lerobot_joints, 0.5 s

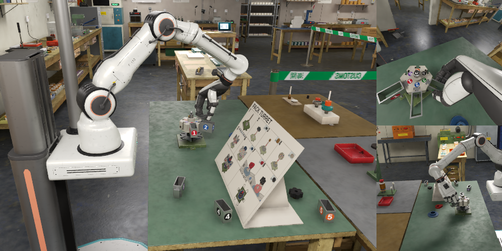R joints -24 40 80 -2 96 -128, 503 294 970, -18 -28 -94, -51 84 -15, 24, tips 21 43 176, 34 88 178, 9 89 178, -14 61 79, -31 59 72. Torso joints 569. Base. Camera 269 -1055 1489, 11 92 -38, 99 -11 1
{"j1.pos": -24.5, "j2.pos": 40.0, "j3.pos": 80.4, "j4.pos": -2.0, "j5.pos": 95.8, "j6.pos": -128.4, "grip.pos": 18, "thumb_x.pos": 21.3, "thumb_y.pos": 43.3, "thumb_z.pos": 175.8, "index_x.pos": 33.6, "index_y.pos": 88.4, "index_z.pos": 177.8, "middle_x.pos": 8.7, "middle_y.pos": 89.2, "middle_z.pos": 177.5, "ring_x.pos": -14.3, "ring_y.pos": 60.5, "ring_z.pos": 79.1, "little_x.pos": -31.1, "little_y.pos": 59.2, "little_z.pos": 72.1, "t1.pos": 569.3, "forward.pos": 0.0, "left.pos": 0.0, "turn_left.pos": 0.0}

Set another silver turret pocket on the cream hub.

{"j1.pos": -24.3, "j2.pos": 39.0, "j3.pos": 80.4, "j4.pos": -2.3, "j5.pos": 97.0, "j6.pos": -128.9, "grip.pos": 22, "thumb_x.pos": 21.0, "thumb_y.pos": 40.6, "thumb_z.pos": 176.1, "index_x.pos": 33.6, "index_y.pos": 92.1, "index_z.pos": 177.9, "middle_x.pos": 8.8, "middle_y.pos": 93.1, "middle_z.pos": 177.9, "ring_x.pos": -14.8, "ring_y.pos": 60.4, "ring_z.pos": 79.2, "little_x.pos": -30.4, "little_y.pos": 58.9, "little_z.pos": 73.0, "t1.pos": 569.3, "forward.pos": 0.0, "left.pos": 0.0, "turn_left.pos": 0.0}
